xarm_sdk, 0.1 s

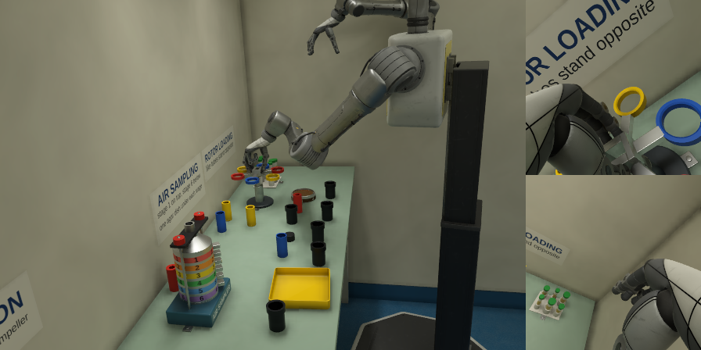R 505 -407 1425, 0 0 -100, 100 0 0, 104, tips 9 -10 133, 25 112 135, 7 113 135, -11 113 131. L 696 -51 983, 0 0 -100, -98 -22 0, 30, tips 15 -27 134, 26 -73 136, 7 -73 135, -11 -47 60. Base. Camera -153 1537 1589, 43 -84 -33, -90 -44 -8
right.set_servo_cartesian([505.2, -407.4, 1424.8, -179.9, -0.1, 90.0])
right.set_gripper_position(850)
right.move_thumb(8.8, -9.9, 133.1)
right.move_index(24.9, 112.2, 134.9)
right.move_middle(6.5, 112.7, 135.3)
right.move_ring(-11.4, 113.1, 131.3)
left.set_servo_cartesian([695.7, -50.9, 982.6, -179.8, 0.2, -77.3])
left.set_gripper_position(247)
left.move_thumb(14.6, -26.7, 134.0)
left.move_index(25.7, -72.8, 135.6)
left.move_middle(7.4, -73.3, 135.4)
left.move_ring(-10.8, -47.0, 60.1)
base.move(0.0, 0.0, 0.0)

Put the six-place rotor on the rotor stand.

right.set_servo_cartesian([504.8, -407.5, 1424.9, -179.9, -0.1, 90.0])
left.set_servo_cartesian([694.9, -50.9, 982.4, -179.9, 0.3, -76.3])
left.set_gripper_position(129)
left.move_thumb(18.6, -54.6, 125.0)
left.move_index(23.6, -57.6, 130.5)
left.move_middle(6.5, -59.0, 130.1)
left.move_ring(-10.8, -47.1, 60.1)
base.move(0.0, -0.1, 0.0)
